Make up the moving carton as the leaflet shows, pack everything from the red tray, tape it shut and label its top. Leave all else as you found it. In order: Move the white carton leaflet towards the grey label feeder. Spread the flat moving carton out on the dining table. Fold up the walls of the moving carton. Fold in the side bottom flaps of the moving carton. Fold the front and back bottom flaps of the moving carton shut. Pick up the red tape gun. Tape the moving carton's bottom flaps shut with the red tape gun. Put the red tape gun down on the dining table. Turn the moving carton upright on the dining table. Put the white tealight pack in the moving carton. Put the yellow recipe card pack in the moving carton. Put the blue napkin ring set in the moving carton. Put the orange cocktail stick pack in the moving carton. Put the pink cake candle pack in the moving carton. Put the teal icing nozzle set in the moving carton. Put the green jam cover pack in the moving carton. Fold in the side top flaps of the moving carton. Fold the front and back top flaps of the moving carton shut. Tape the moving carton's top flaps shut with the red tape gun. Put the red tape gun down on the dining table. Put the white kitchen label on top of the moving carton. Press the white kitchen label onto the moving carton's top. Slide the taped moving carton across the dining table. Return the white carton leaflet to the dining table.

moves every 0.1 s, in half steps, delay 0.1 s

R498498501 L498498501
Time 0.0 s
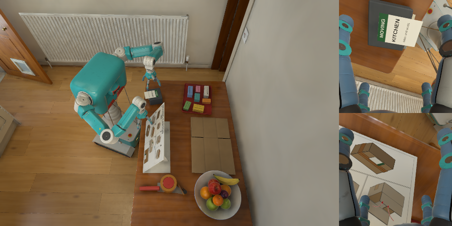C556 R452814438499600500537500593126t500427623i572500623m500572623r428500623e405789392 L467792512501600500464500407126t500573623i573500623m500427623r427500623e478763579

R498492501 L498494501
R498482501e498486501 L498484501e498488499
R498470499e496472501 L498470499e496476499
R498460501e495460503 L496458501e496466499
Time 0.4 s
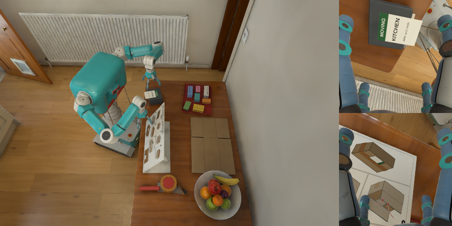C556 R452811438499600500537500593126t500427623i572500623m500572623r428500623e405788392 L467790512501600500464500407126t500573623i573500623m500427623r427500623e478762579

R498452501e495454503 L498452501e494458500
R499442502e497448503 L500442500e494450500
R498452501e497456503 L498452501e494458500
R498458499e495460503 L498458501e496462501
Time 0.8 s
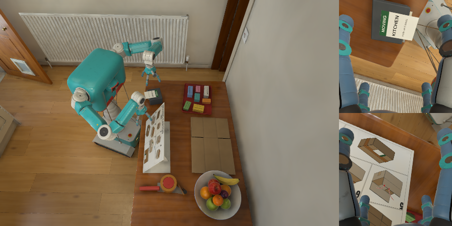C556 R452800438499600500537500593126t500427623i572500623m500572623r428500623e404778393 L467779512501600500464500407126t500573623i573500623m500427623r427500623e477753579

R500458500e495460503 L498460499e496462501
R500454500e495456503 L498454499e496458501
R498454501e496456501 L498454501e496458501
R498458501e496460501 L498458501e496460501
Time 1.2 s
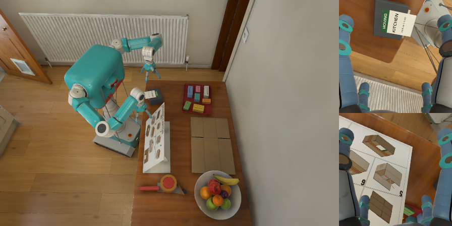C556 R452790438499600500537500593126t500427623i572500623m500572623r428500623e403766394 L467769512501600500464500407126t500573623i573500623m500427623r427500623e475742579

R498460499e496462501 L498460499e496462501
R498462499e496464501 L500460500e498464501
R498460501e498462501 L498460501e498464501
R499462502e498464501 L498462501e498466501
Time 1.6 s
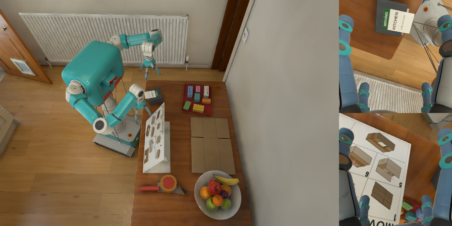C556 R452783437499600500537500593126t500427623i572500623m500572623r428500623e403759394 L467762512501600500464500407126t500573623i573500623m500427623r427500623e475735579

R499462502e498466501 L498462499e498464501
R498464499e498466501 L500464500e498466501
R498464499e498466501 L500464500e498468501
R498468501e498470501 L498466501e499470502
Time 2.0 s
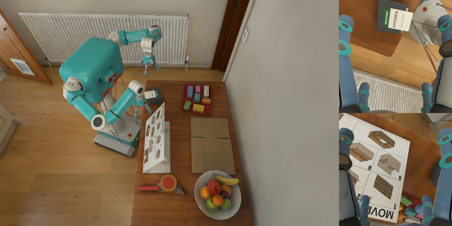C556 R452776437499600500537500593126t500427623i572500623m500572623r428500623e402751394 L467754512501600500464500407126t500573623i573500623m500427623r427500623e474727579

R498474501e496472501 L498474501e499472502
R498484501 L498486501e499480502
Le500496500
hold
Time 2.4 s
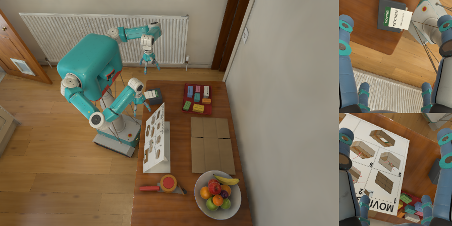C556 R452772438499600500537501593126t500427623i572500623m500572623r428500623e402746395 L467750512501600500464500407126t500573623i573500623m500427623r427500623e474722579

hold
hold
R495490496
R483464485e483460479
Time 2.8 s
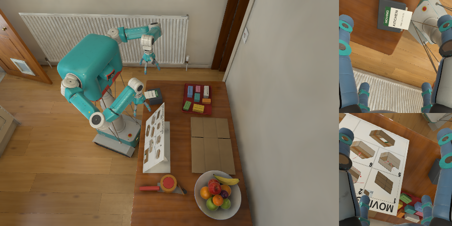C556 R452772438499600500537500593126t500427623i572500623m500572623r428500623e402746395 L467750512501600500464500407126t500573623i573500623m500427623r427500623e474722579

R467440470e465422461
R445450450e437420443
R427478434e408436435
R419494424e391448437 L498496499
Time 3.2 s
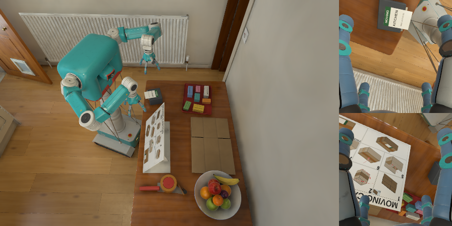C556 R443763429500600500537501593126t500427623i572500623m500572623r428500623e394733387 L467750513501600500464500407126t500573623i573500623m500427623r427500623e474722579

R419500424500500500500e391464450
R421500427
R421500427
R421500425
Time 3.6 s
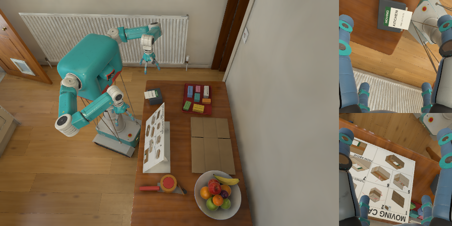C556 R423763411500600500538500593126t500427623i572500623m500572623r428500623e363725374 L467750512501600500464500407126t500573623i573500623m500427623r427500623e474722579

R421500427
R421500427
R421500427
R421500425
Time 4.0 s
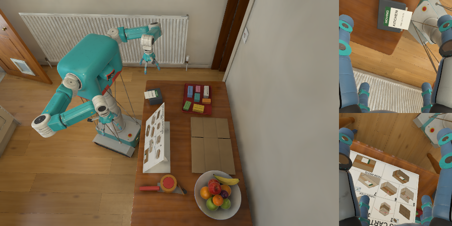C556 R408764396500600500538500593126t500427623i572500623m500572623r428500623e344721372 L467750512501600500464500407126t500573623i573500623m500427623r427500623e474722579

R421500427
R421500427
R426500430
R454498456
